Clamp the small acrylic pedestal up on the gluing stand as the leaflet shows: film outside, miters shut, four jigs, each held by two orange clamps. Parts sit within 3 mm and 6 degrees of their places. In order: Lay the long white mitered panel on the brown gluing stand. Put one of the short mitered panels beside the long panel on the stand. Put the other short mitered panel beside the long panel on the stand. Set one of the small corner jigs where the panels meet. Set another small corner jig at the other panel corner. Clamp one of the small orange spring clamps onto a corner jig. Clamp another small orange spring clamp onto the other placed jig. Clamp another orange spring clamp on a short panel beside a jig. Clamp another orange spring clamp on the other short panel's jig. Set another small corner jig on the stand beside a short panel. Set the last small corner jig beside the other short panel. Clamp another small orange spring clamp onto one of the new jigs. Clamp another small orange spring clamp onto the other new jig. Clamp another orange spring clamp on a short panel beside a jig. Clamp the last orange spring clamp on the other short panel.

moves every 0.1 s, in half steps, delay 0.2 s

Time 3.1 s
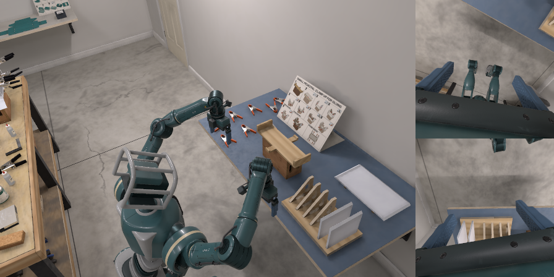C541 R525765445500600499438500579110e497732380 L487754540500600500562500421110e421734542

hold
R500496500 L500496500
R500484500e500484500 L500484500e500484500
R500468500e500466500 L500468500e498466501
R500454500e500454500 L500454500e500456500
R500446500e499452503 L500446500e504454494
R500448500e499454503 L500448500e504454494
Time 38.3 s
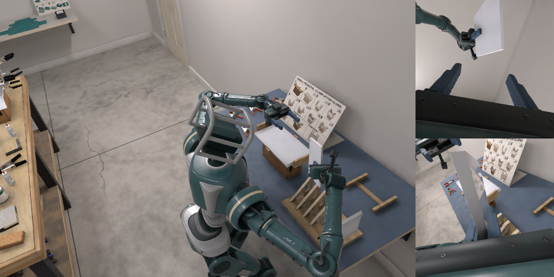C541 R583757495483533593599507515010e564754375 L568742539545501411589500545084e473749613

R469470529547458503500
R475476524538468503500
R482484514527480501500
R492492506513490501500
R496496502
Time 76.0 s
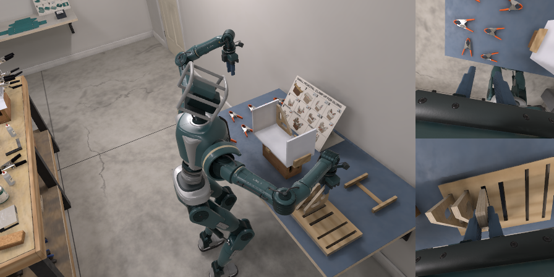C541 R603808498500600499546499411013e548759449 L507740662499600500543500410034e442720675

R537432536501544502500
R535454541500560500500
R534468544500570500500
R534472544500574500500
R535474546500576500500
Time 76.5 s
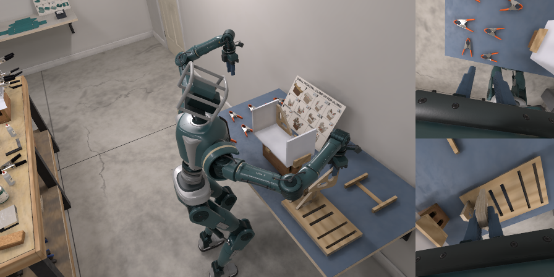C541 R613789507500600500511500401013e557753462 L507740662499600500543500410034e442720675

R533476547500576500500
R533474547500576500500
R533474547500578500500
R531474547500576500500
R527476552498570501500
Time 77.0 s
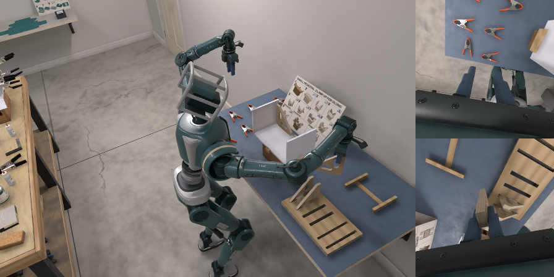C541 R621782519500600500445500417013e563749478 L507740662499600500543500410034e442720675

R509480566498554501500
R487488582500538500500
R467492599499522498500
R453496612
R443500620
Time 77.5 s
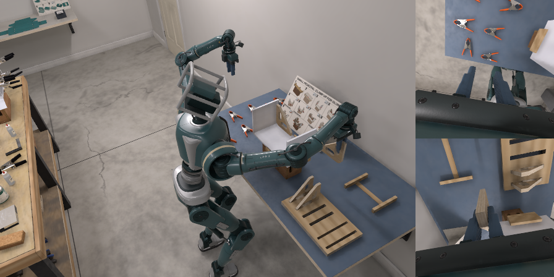C541 R623777537500600500411500454013e566745495 L507740662499600500543500410034e442720675

R441500619503500501500
R441500606
R441504585e498494536
R441508545e499490498
R444512507e500490465
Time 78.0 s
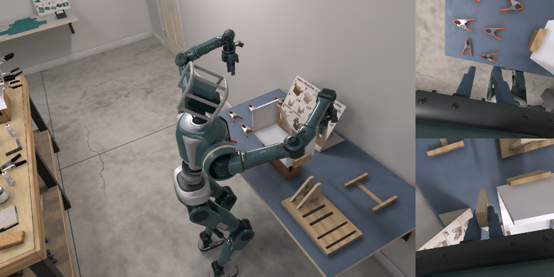C541 R608777566500600500410500456013e566745508 L507740662499600500543500410034e442720675

R456512484501500502500e501498456
R469510479e502504464
R485504485e501504478
Re500504491
hold
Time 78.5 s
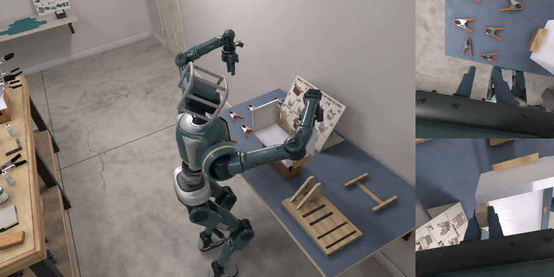C541 R596780566500600500410500455013e566744499 L507740661499600500543500410034e442720675

hold
R501502497
R500504491
R502508484500498500500
R505512481
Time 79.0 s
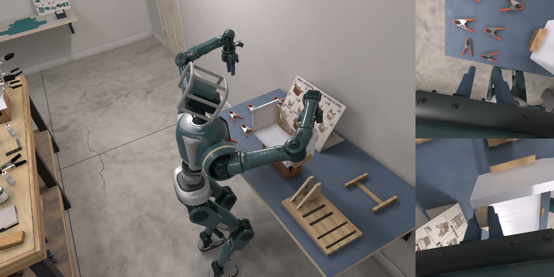C541 R596781566500600500411500455013e566745498 L507740662499600500543500410034e442720675

R505512481
R504510483499498498500
R503508488
R501508493
hold
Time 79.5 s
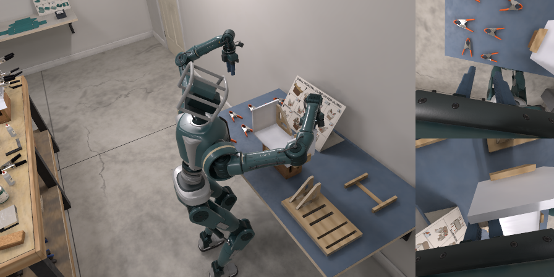C541 R597783561501600500411501454013e566747494 L507740662499600500543500410034e442720675

R503504497
hold
R503502497498502501517
hold
R501502497
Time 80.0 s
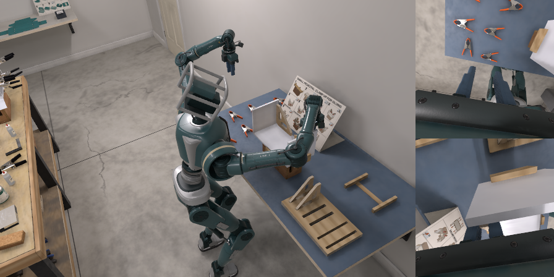C541 R597784561500600500411500454014e566747494 L507740662499600500543500410034e442720675

hold
hold
hold
hold
R500500500500498500470
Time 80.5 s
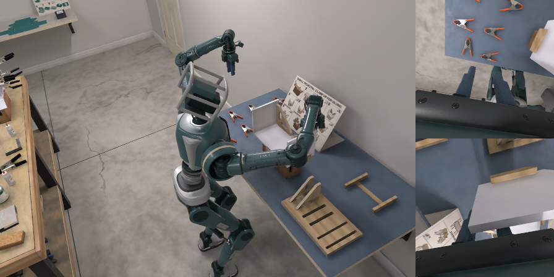C541 R598785561500600500411500455030e566747494 L507740662499600500543500410034e442720675

hold
R500500500500500500500
hold
hold
hold
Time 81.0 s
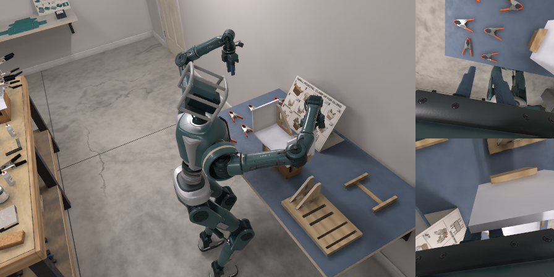C541 R598784561500600500411500454013e566747494 L507740662499600500543500410034e442720675

hold
R500498500
R499498498
hold
R501500497
R501500497
R501500497
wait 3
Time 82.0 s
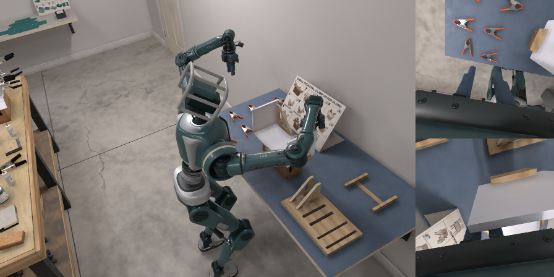C541 R598784560500600500411500454013e566747494 L507740662499600500543500410034e442720675

R500502500500500500518
hold
hold
hold
hold
hold
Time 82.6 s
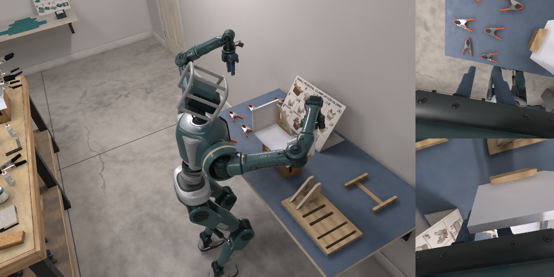C541 R598785560500600500411500454031e566747493 L507740662499600500543500410034e442720675

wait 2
R500486500 L512516502498490501540
R500470500 L528536503499476503540e521516513
R496450502e493464505 L548564505498458505540e540530522
R487438506502500499540e491450504 L565586509493444505534e550534520
R465434509500500500540e485440500 L576602509493432505500
R438438514497498499540e481438497 L580606509493428505500
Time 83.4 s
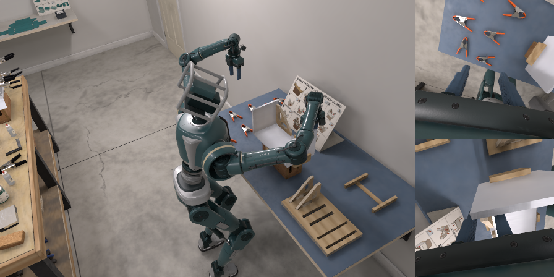C541 R597775560500600500411500454031e565741494 L516752663497600497566500425063e449724678

R415446519497494497540e479436496 L580602509493430503500e554512503
R398454522495492498500e473434499 L576596509493434503500e555528507
R395460524495490498500e467430504 L557574506496450500500e545530509
R402462521495492498500e467436510 L539550505497466499500e529526507
R423470514495494498500e474454511 L520524502499482498500e513516505
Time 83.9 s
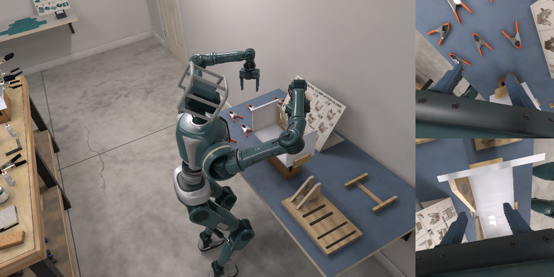C541 R575762565503600496414501450076e558723494 L535777665496599488596500473079e463729679

R448480510e482468510
R475492507498498501500e489482505
hold
hold
R502500499
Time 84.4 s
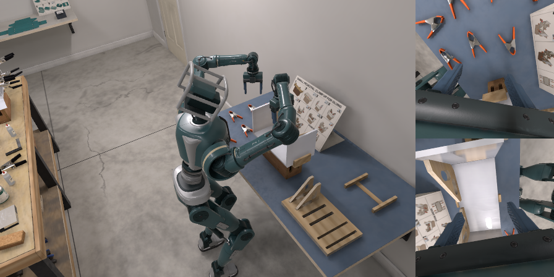C541 R563758567505600494415500447080e554716496 L538780665498599488598500481079e464731680

hold
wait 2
B498503498
B496508496
B494513493
B492517491
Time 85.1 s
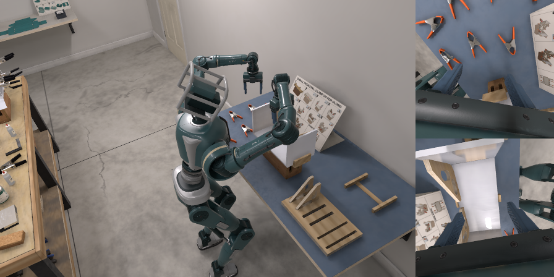C541 R563758567504600494415500448080e553716496 L538780665498599488598500481079e464731681

B491521490
B489524488
B487528486
B486531484
B485533483
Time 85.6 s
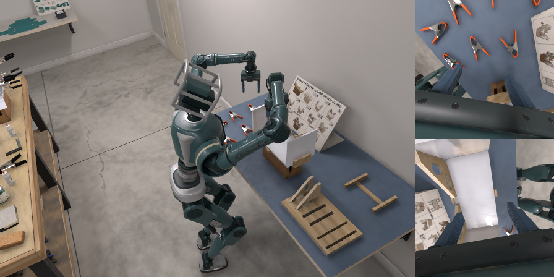C541 R555758571504600494413500451080e542716502 L534780671497599488597500477079e461731690

B484535482
B483537481
B483539480
B483540480
B482540480
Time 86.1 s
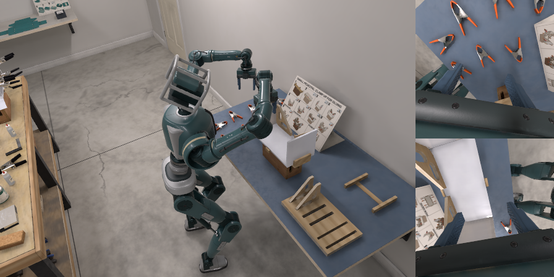C541 R543758580504600493410500456080e525716511 L528780680497599488596500471079e456731704

B482540480
B482539479
B483538480
B484536481
B485534483
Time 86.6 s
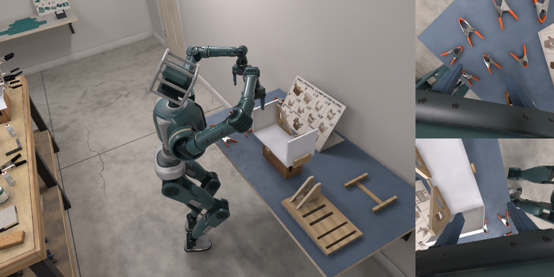C541 R528758591503600493407500464080e506716523 L521780693496599488593500463079e452731721

B486532484
B487529485
B488526487
B490522489
B492518491
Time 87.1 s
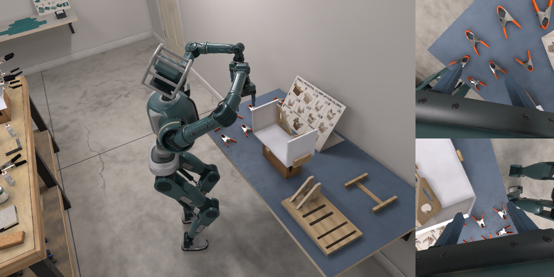C541 R518758601503600493405500469080e492716534 L518780702495599489591500458079e450731734

B493514492
B495510494
B497506497
hold
hold
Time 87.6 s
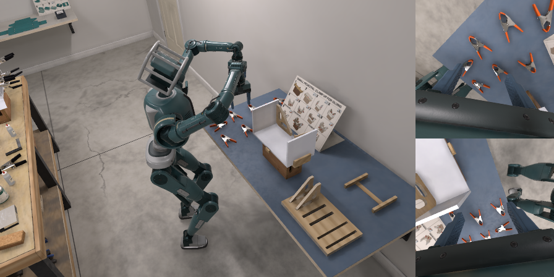C541 R514758604503600493404500472080e487716539 L516780706495599489590500456079e449731740

hold
hold
hold
R505516511 L512516497498490501500
R510536524497496499500 L528536494498476501500
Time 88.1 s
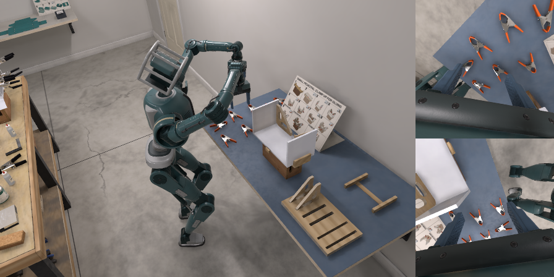C541 R514758605502600493404500472080e487716539 L516780706495599489590500456079e449731740

R518566542495494498500 L551566491496458502500
R525586557492492497500 L571588487494442501500e548534486
R529602566492492497500 L581602485491432500500e557540480
R531606572492490497500 L585608485491428500500
R531610572494490496500 L585610485490428498500
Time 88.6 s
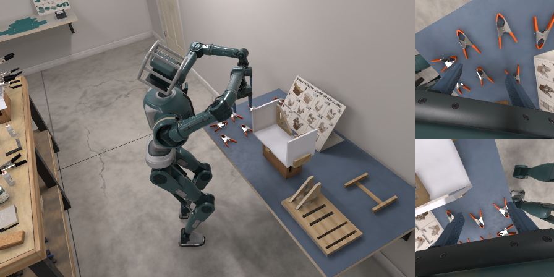C541 R520778618505599487406500466080e493722551 L532800703500598482600500501079e460737736

R531610572494490496500 L580608487492432497500
R531610572492490497500 L564604492494446496500
R529610572492490497500 L543594494496464495500
R529608568494492496500 L523570497498482496500
R527606562494492496500 L508544499
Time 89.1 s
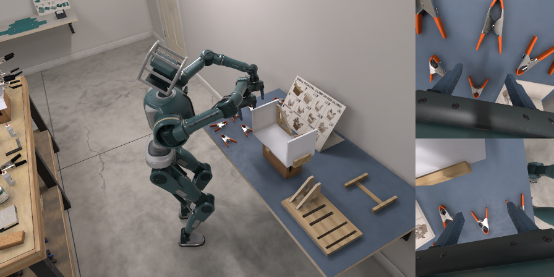C541 R527804635508598481409499458080e499737575 L548825700510597479589500545079e473749729

R521600548496494495500 L503520501
R514592533498494496500
R509570516
R504544505499500498500
R502520499
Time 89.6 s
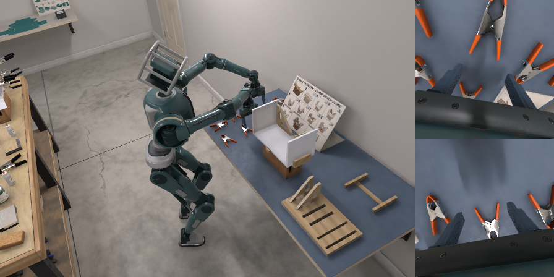C541 R531829646511597479412500453080e497755591 L549831700512597479588500548079e474752728

hold
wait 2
R500500500
R500502500 L499502498
R500512500500498500500 L499512498
R499524498 L497524497e508506494
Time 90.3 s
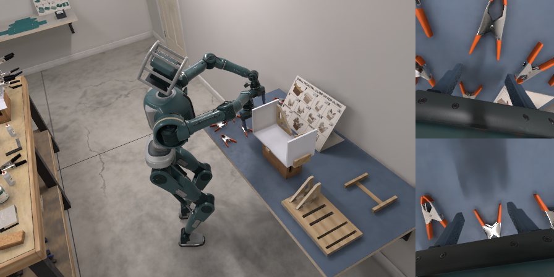C541 R532831646512597478411500454080e497756592 L549831700512597479588500548079e474752728

R498540496500498500500 L498538496
R498550496500496500500 L498548496
R499552498 L498550496
R500544500 L499544498
R500532500 L499530498
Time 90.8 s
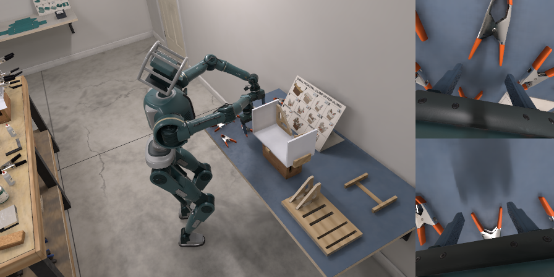C541 R531840646512597479413500452080e496763593 L549840699512597479588500548079e476756726

R500520500 L498518501
R500508500 L500508500
hold
L500500500
hold
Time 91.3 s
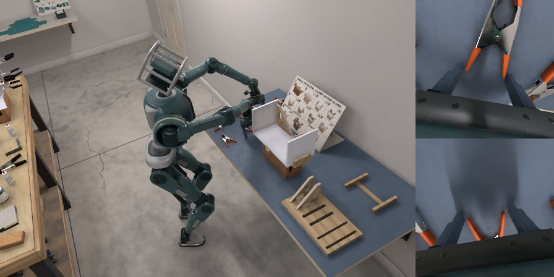C541 R531846646512597479413500451080e495766594 L549845699512597479588500548079e477759726

R500500500500500500460 L500500500500500500460
R500500500500500500460 L500500500500500500460
R500500500500500500460 L500500500500500500460
R500500500500500500460 L500500500500500500460
R500500500500500500490 L500500500500500500490
R500500500500500500490 L500500500500500500490
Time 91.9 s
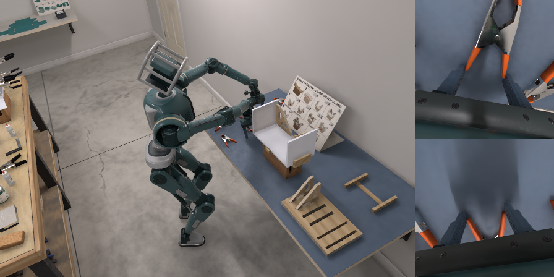C541 R531846646512597479413500451059e496766594 L549845699512597479588500548058e477759726

R500500500500500500490 L500498500500500500490
R500490500500500500490 L500490500500500500490
R500476500500500500490 L500476500498500501490
R501450497503496497490 L502452488494496507490
R504426494508492492490 L503432472489490516490
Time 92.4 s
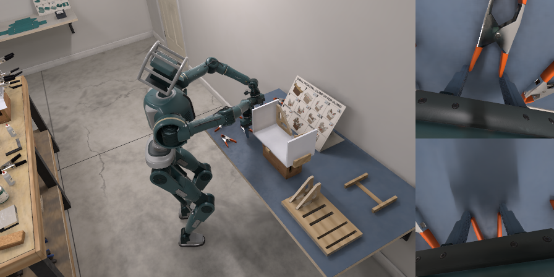C541 R531845646512597479413500451058e496764593 L549844699512597479588500548054e476758726

R510402489512484488490 L505412450480480528490
R513388484517480484490 L506402432473474538490
R514376481520476480490 L506396423468472542490
R514370481521474478490 L506400423468474542490e539488439
R514370481521472478490 L505422441475478533490e529492452
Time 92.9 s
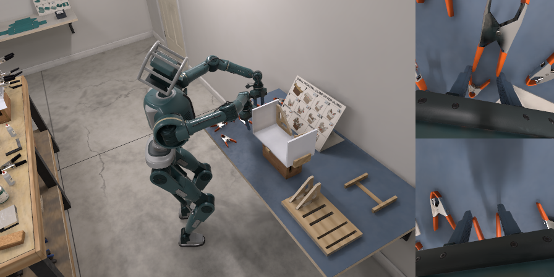C541 R533822643524597491420514442048e500744576 L550823688495593463577527558046e482753719

R513370479521472478490e488440407 L504448459483486521490
R512370477521474478490 L501478482491494510490
R514372477521474478490 L501494493497498503490
R515376469524474479490 L500500500500500500490
R517388458524474479490 L500500500500500500490
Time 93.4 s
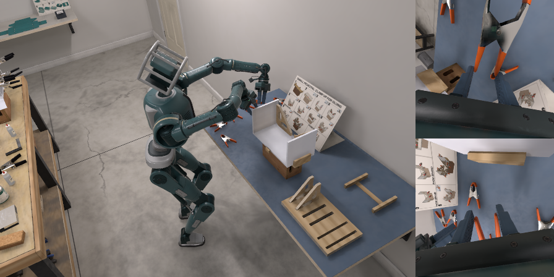C541 R537785637544588520445544429039e497728552 L551808677482583447560552561037e486753711

R522408436525474483490 L500500500500500500490
R527424416526474484490 L500500500500500500490
R529440405525474487490e457538381 L500500500500500500490
R527450407523476488490 L500500500500500500490
R521462428519482489490 L501500502500500500490
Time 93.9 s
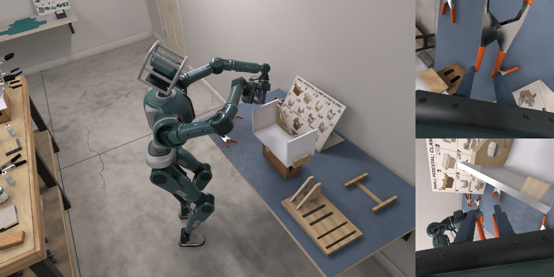C541 R542763622548574547468565431034e488731523 L551808677482583447560552560033e486753711

R515476450513488494490 L501500502501500502490
R508488477506494498490 L500500500501500502490
R504496494502498499490 L500500500500500500490
R500500500500500500490 L500500500502500499490
R500502500500500500490 L500500500502500499490
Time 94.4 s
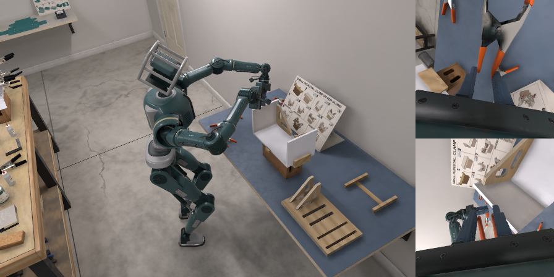C541 R546755608545565562480574436029e483737512 L551808677481583447560553561027e487753711

R500500500500500500490 L500500500500500500490
R500500500500500500490 L498500501500500500490
R498500501500500500490 L498500501500500500490 B502498502
R498500501500500500490 L500500500500500500490 B504494505
R502500499500500500490 L502500499500500500490 B507489508
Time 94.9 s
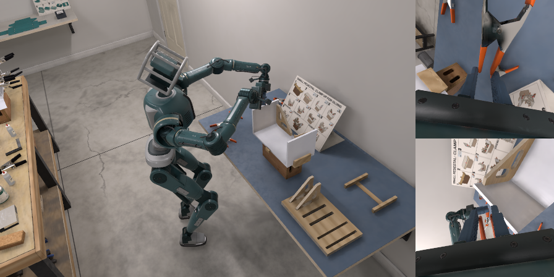C541 R546755609545565562481574436025e483737512 L551808677482583447560552561024e486753711

R501502497500500500490 L501500497500500500490 B510485512
L500500500500500500490 B514481515
R500500500 L501500502500500500490 B517477519
B519473522
R502500499 B521471524
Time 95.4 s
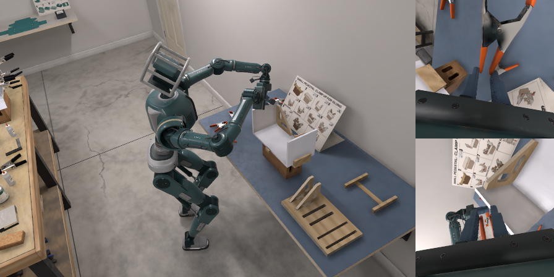C541 R553755607542565564484574435023e494737507 L554808675485583446557552564020e488753707

B523468526
B525466528
B526464529
B527463530
B528462531
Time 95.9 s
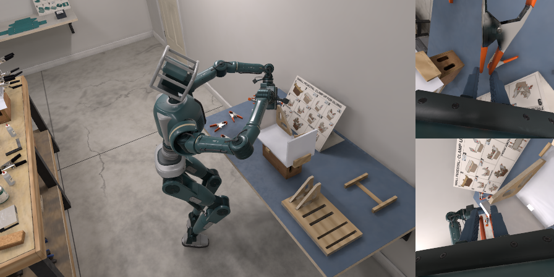C541 R566755605536565567489574434023e518737500 L561808673489583445551552568020e493753698

B528462532
B528462532
B527462532
B527463530
B525465528
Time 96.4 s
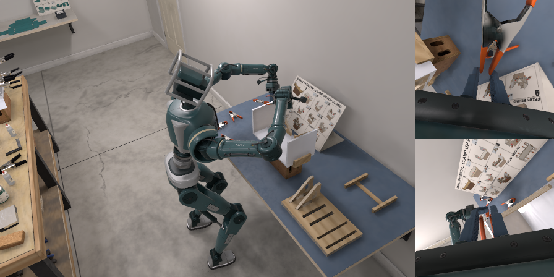C541 R584755605527565571498574433023e548737495 L571808672496583444542552574020e499753689

B524467527
B522470525
B520473523
B517476520
B514479517
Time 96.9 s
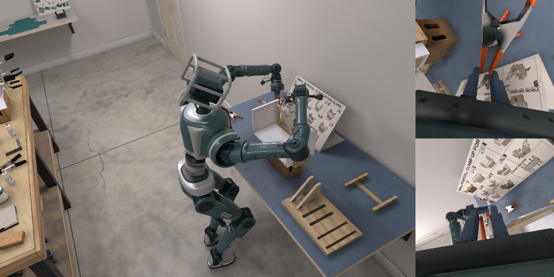C541 R597755606521565573504574433023e572737493 L578808671501583444536552578020e506753681

B512483513
B509488510
B506492507
hold
hold
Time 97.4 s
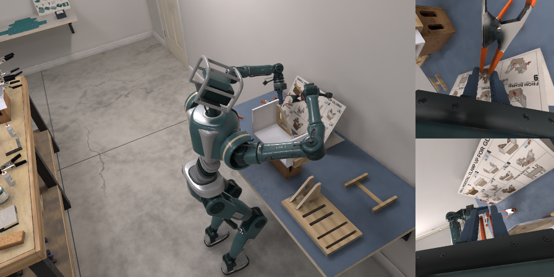C541 R605755607517565574507574434023e584737493 L582809671504583444532552579020e509753678

hold
hold
hold
R511498484504496500500 L508482488492496501500
R525498467510492502500 L517460473480490504500
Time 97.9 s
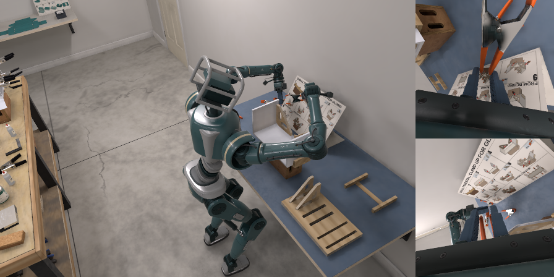C541 R605755607517565574507574434023e584737493 L582808671504583444531552580020e509753678

R547496443518486505500 L529430452465482509500
R562496423523480508500 L542408436453474512500
R571494408527476508500 L550398428445470513500
R573496403529474507500 L551404421440470513500
R570502411531472506500 L553436416438470507500
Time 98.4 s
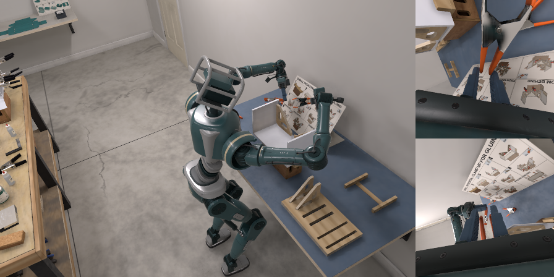C541 R615754594505554584511583445023e582750481 L589792661510565425516574566020e515754673

R561514425530472509500 L551474412436468504500
R544538455528474510500 L548508414437468501500e470558526
R523562483527474512500 L543526418443470499500
R506586508526472515500 L533530436458476499500
R499598522525472518500 L521524458471482499500
